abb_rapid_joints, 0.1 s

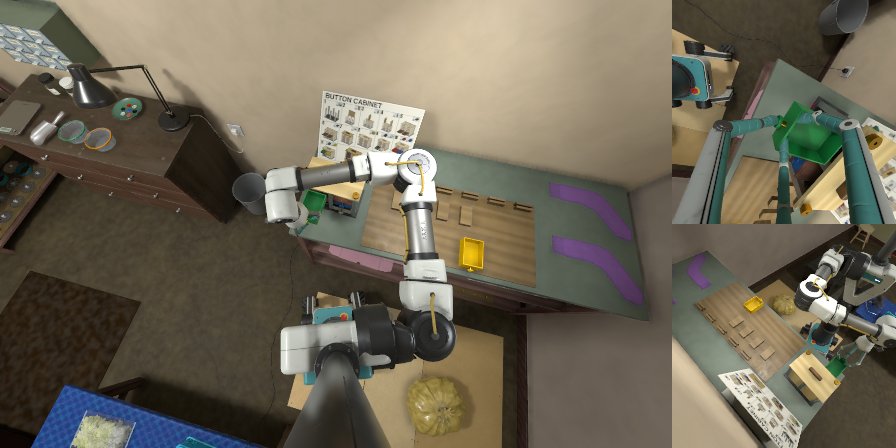R joints 101 11 -92 105 -98 95 -64, 449 72 156, 25 -12 -96, 89 -37 28, 31, tips 0 -17 201, 21 13 199, -22 12 200. Torso joints 331. Base. Camera 96 -7 1032, 35 -3 -94, -9 -100 0
MoveAbsJ [100.6,10.8,-92.4,104.9,-97.6,95.4,-63.7], vmax, fine, tool0;
g_MoveTo 31.4;
Set_thumb [0.0,-16.6,200.6];
Set_index [21.0,13.0,199.3];
Set_middle [-21.8,12.1,199.9];
Set_torso [331.1];
Set_base [0.0,0.0,0.0];

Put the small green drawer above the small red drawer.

MoveAbsJ [100.5,11.6,-92.6,103.5,-97.5,95.3,-66.0], vmax, fine, tool0;
g_MoveTo 16.7;
Set_thumb [0.0,-3.2,196.6];
Set_index [19.2,3.5,197.6];
Set_middle [-19.8,2.3,198.1];
